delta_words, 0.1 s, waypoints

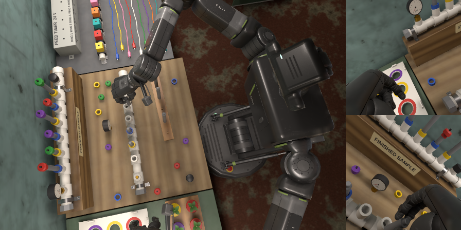R -179 860 312, 0 100 0, -98 0 -19, 8, tips 16 35 124, 24 59 125, 6 57 126, -10 43 56, -22 42 51. L -88 828 -129, -5 97 24, 98 0 19, 26, tips 15 -19 124, 15 -76 125, 6 -44 74, -10 -41 66, -21 -40 59. Base. Camera 991, 0 96 28, 100 0 0

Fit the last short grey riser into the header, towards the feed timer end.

R left 12 down 2 near 5 tipaway 0 close 8t500511497i499494498m500494498r500499500l501499500 L right 0 tipaway 0 close 1t500500500i500500500m500500500r500500499l500500499 B499500500
